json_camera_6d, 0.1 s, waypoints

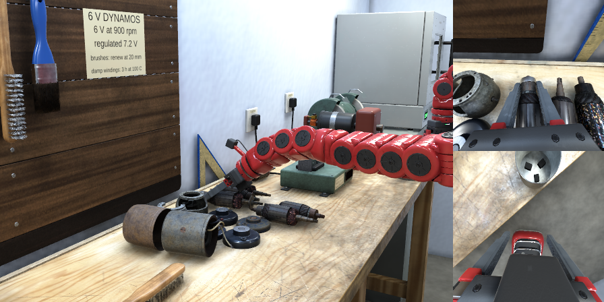R 652 41 1467, 0 98 21, 97 -6 24, 80. L -55 128 1343, -74 54 41, 36 -20 91, 33. Camera 433, 0 -98 -21
{"right": {"position": [0.652, 0.041, 1.467], "rotation": [-0.248, -0.201, 0.948, 0.969, -0.056, 0.242], "gripper": 0.080}, "left": {"position": [-0.055, 0.128, 1.343], "rotation": [-0.570, -0.820, 0.044, 0.357, -0.200, 0.912], "gripper": 0.033}}

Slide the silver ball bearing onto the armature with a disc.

{"right": {"position": [0.652, 0.042, 1.467], "rotation": [-0.249, -0.202, 0.947, 0.969, -0.055, 0.242], "gripper": 0.080}, "left": {"position": [-0.055, 0.128, 1.343], "rotation": [-0.570, -0.820, 0.051, 0.358, -0.192, 0.914], "gripper": 0.043}}
